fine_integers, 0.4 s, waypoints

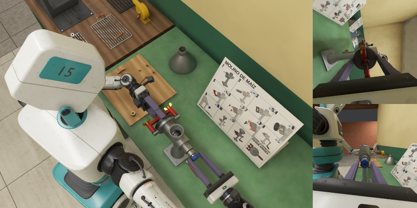R 267 -367 999, 25 97 0, 95 -25 -17, 44. L 320 -164 999, -25 -97 0, 0 0 100, 90. Base. Camera -42 -536 2096, 33 36 -88, 62 -78 -9
26725,-36669,99878,-14478,-9334,-12725,4396,31956,-16384,99878,15638,-1978,-1997,8956,0,0,0

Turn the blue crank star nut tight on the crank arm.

26736,-36672,99877,-14087,-10230,-13403,0,31956,-16382,99878,15649,-1966,-2004,7953,-1,0,-2
